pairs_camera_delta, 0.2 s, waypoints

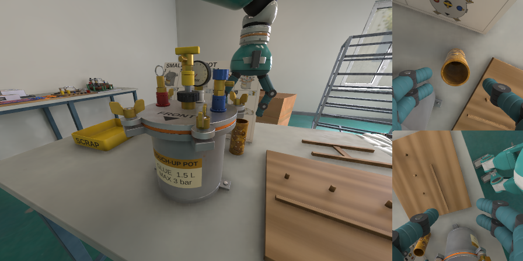R 210 -74 23, 0 92 40, -65 31 -69, 47, tips 0 -33 145, 12 32 147, -12 32 147. L 126 -53 347, 0 92 40, 99 4 -10, 63, tips 0 41 145, 12 -40 146, -12 -39 147. Base. Head 13 24. Camera 223, 0 -91 -41

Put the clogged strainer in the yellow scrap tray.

R: position x=+0 y=+0 z=+0 grip=+1 thumb thumb_x=+0 thumb_y=+0 thumb_z=+0 index index_x=+0 index_y=+0 index_z=+0 middle middle_x=+0 middle_y=+0 middle_z=+0 | L: position x=-1 y=+8 z=+7 grip=-10 thumb thumb_x=+0 thumb_y=-5 thumb_z=+0 index index_x=+0 index_y=+5 index_z=+0 middle middle_x=+0 middle_y=+5 middle_z=+0 | base forward=+0 left=+0 turn_left=+0.0
